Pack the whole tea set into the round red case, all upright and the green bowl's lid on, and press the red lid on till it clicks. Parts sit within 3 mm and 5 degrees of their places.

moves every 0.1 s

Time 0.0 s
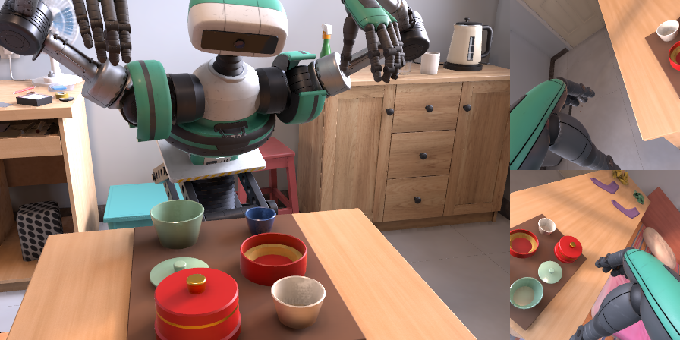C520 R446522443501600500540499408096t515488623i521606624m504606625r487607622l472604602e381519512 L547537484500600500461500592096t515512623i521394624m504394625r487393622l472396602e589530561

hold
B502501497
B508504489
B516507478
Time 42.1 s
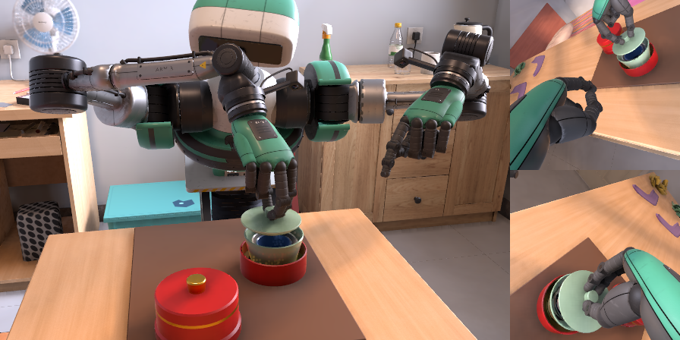C520 R506577421500600501547501412011t515532624i524557625m506561625r490542556l478542551e413541467 L561568439491599490566514573000t533422595i529390621m505460564r490463559l478463554e616560529

R502501500
hold
hold
R499502502
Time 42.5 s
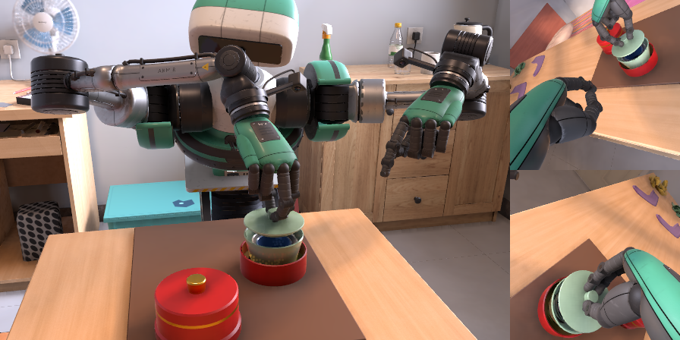C520 R507578420500600501547500412011t515532624i524557625m506561625r490542556l478542551e414541467 L561568439491599490566514573000t533422595i529390621m505460564r490463559l478463554e616560529

R500504503
R500508502
R500510501
R500509500
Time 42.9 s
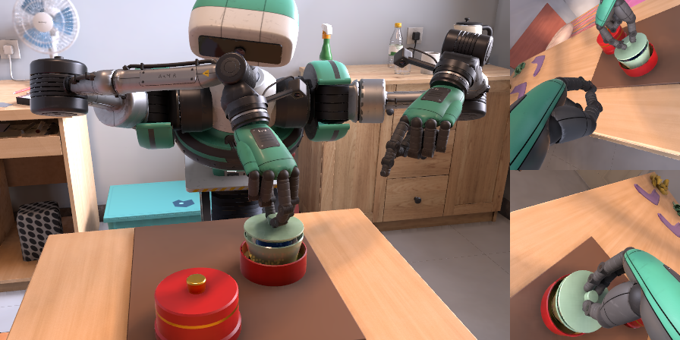C520 R507581421500600500547500412011t515532624i524557625m506561625r490542556l478542551e413542466 L561568439491599490566514573000t533422595i529390621m505460564r490463559l478463554e616560529

R500505500
R500503501
hold
hold
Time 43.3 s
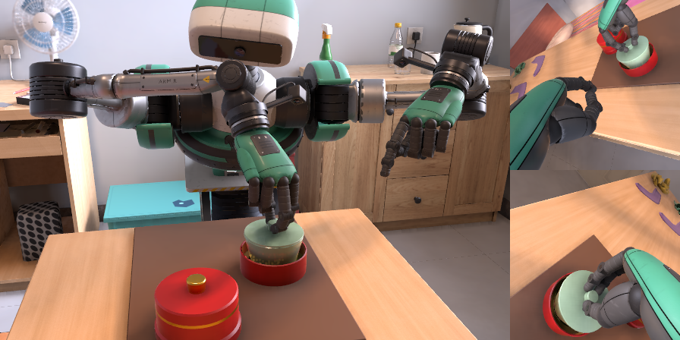C520 R507583421500600500547500412012t515532625i524557626m506561625r490542556l478542551e413543466 L561568439491599490566514573000t533422595i529390621m505460564r490463559l478463554e616560529

hold
Rt501506498i499496499m500497499
Rt500501500i500499500m500499500
Rt500499500i500501500m500501500
R499499500t500499500i500502500m500502500
R500498500t500498500i500503500m500503500
R500497500t500498500i500503500m500503500
R499491499t500493500i500511500m500508500r500500503l501498502
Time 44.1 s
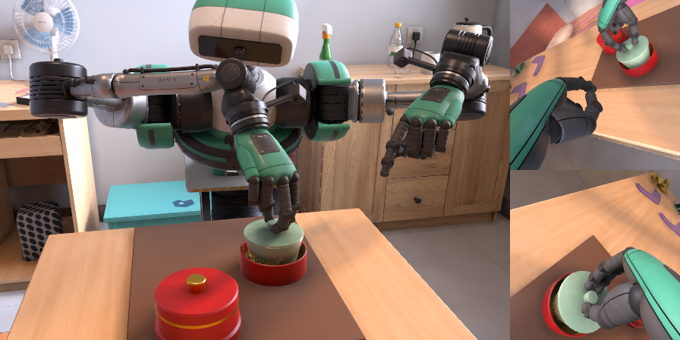C520 R507583421500600500547500412018t514529625i524560626m506564625r490542556l478542551e413543466 L561568439491599490566514573000t533422595i529390621m505460564r490463559l478463554e616560529

R495486495t500489500i500514500m500512500r500499503l500499503
R487486484t501492500m500508500r500498507l501498506e495496503
R479489472l500499504e493499503
R474494464r500500504e492503502
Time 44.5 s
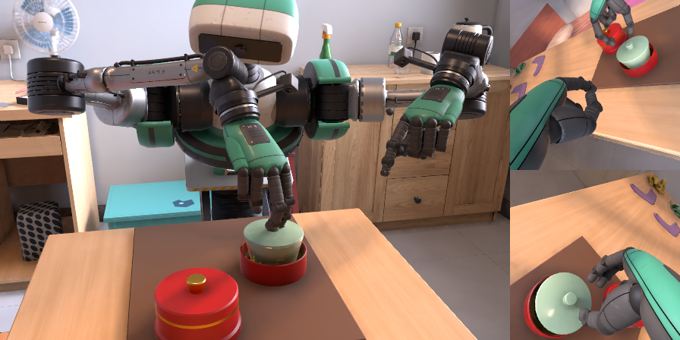C520 R503578416500600500547500412038t515520625i524573626m506574625r490540561l478540556e412541467 L561568439491599490566514573000t533422595i529390621m505460564r490463559l478463554e616559529

R471500460r500500502l500500502
R470501457r500500502
R470500458r500500502l501500502
R472500463
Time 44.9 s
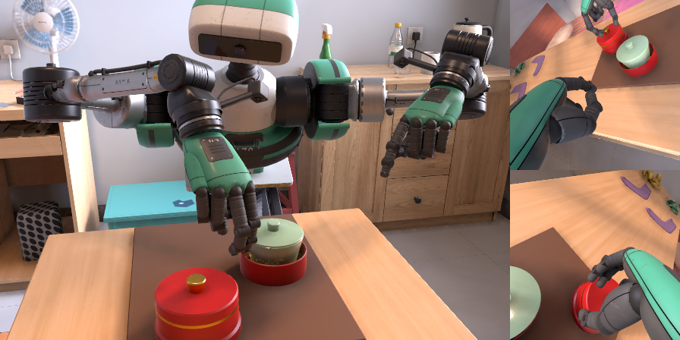C520 R489578396500600501547501412039t515519625i524574626m506574625r490540565l478540558e410545466 L561568439491599490566514573000t533422595i529390621m505460564r490463559l478463554e616559529

R476500468
R483500476
R489500483
R494499492
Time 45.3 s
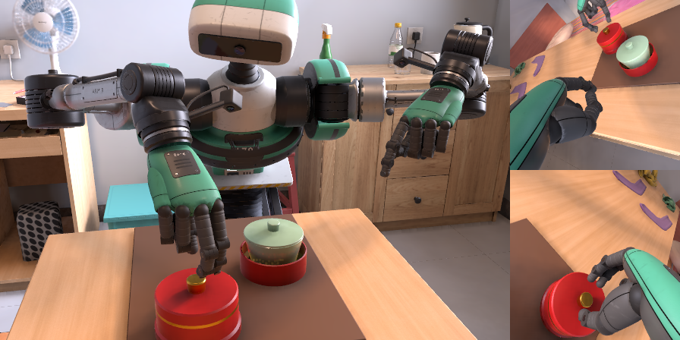C520 R481578385500600501547501412039t515519625i524574626m506574625r490540566l479540559e411548465 L561568439491599490566514573000t533422595i529390621m505460564r490463559l478463554e616559529

hold
R499499500
hold
R500501500t500504500i500496500m500497500
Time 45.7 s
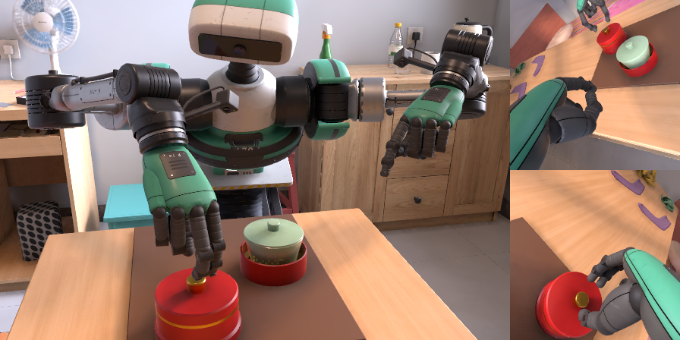C520 R481578384500600500547500412039t515519625i524574626m506574625r490540566l479540559e411548465 L561568439491599490566514573000t533422595i529390621m505460564r490463559l478463554e616559529

R500505500t500506500i500493500m500495500
R500510500t500506500i500493500e497502501
R500514500t500505500i500493500m500495500e497501501
R500515500t500505500i500493500m500495500e497505500
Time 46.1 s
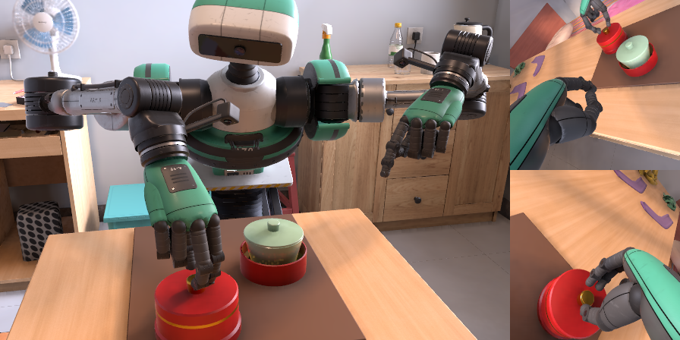C520 R481583384500600500547500412024t515527625i524565626m506568625r490540566l479540559e411548465 L561568439491599490566514573000t533422595i529390621m505460564r490463559l478463554e616560529

R500512500t500505500i500493500m500495500e498504500
R500509500t500505500i500493500m500495500e498505500
R500504500t500500499i500498499m500495500e499502500
Rm500495500
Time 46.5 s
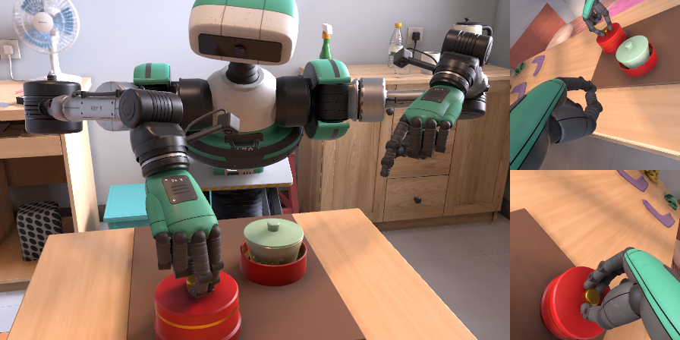C520 R481586384500600500547500412019t515527625i524560626m506562626r490540566l479540559e410550465 L561568439491599490566514573000t533422595i529390621m505460564r490463559l478463554e616559529

Rt500508498i499494498m500498499
Rt501518496i498491498m500496498r500500498l500500498
Rt501520495i498490498m500495497r500500497
Rt501518495l501500497
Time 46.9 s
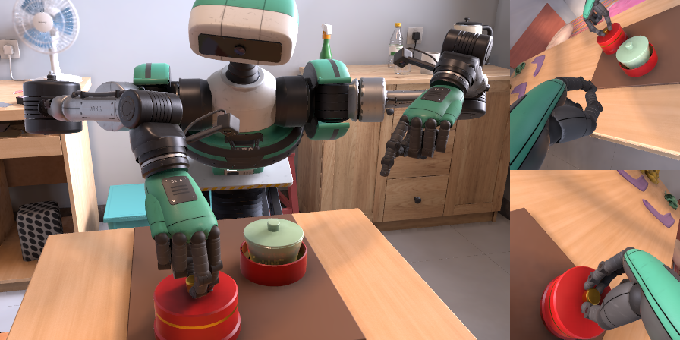C520 R481586384500600500547500412016t515530624i524559626m506562625r490540563l478540557e410550465 L561568439491599490566514573000t533422595i529390621m505460564r490463559l478463554e616559529

Ri498490497m500493497r500500497
Rt502518495r500500497l501501498
Ri498490496l500500498
R500496500r500500497l500500498
R500490500t502519494l500500498
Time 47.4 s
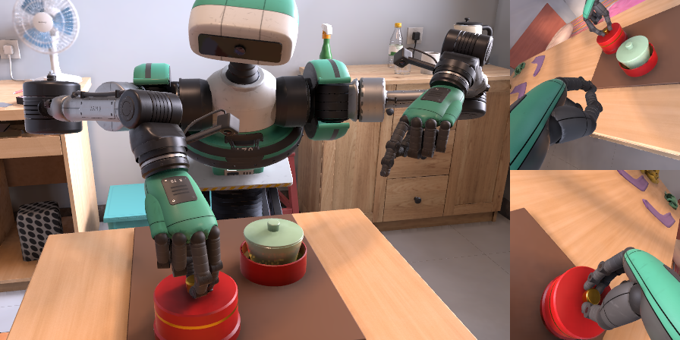C520 R481586384500600500547500412016t515530625i524559626m506562625r490540561l479540554e410550465 L561568439491599490566514573000t533422595i529390621m505460564r490463559l478463554e616559529

R500480501m500492496r500501497l500501498
R500472501
R500463501t502520494i497489496r500501498l500501498
R502459503t503522493i497488496m500491496r500501499
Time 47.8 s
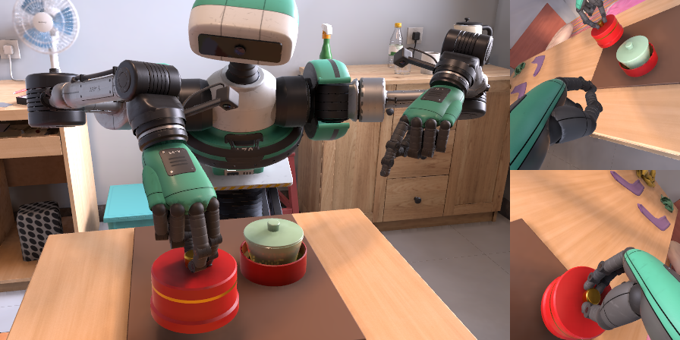C520 R481575384500600500547500412015t515530625i524559626m506562625r490541557l478541552e412546465 L561568439491599490566514573000t533422595i529390621m505460564r490463559l478463554e616559529

R509461512t503523492r500501499l500501499e508481503
R517469523m499490496r500501499e505481505
R523482533i498487495r500501499
R527494538
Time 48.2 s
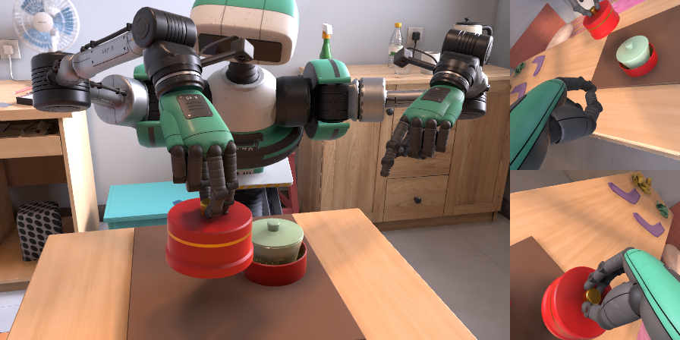C520 R487562393500600500547500412015t515530624i524559626m505562625r490542556l478542551e414539467 L561568439491599490566514573000t533422595i529390621m505460564r490463559l478463554e616559529

R528500539
R528500540
R528499540e503491503
R527500538e505490503
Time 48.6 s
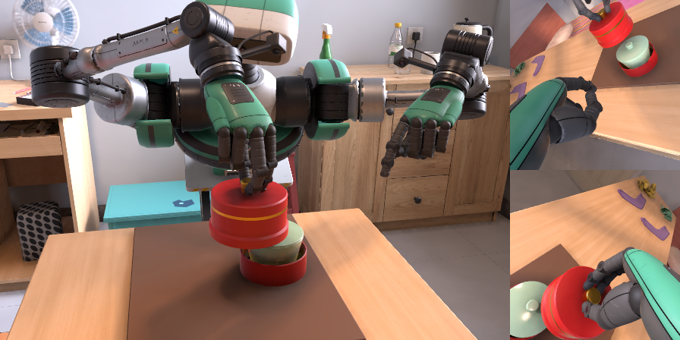C520 R499562410500600500547500412015t515530624i525558626m505562625r490543556l478542551e414537468 L561568439491599490566514573000t533422595i529390621m505460564r490463559l478463554e616559529

R523505532e506493501
R517511524
R509513513
R503514505
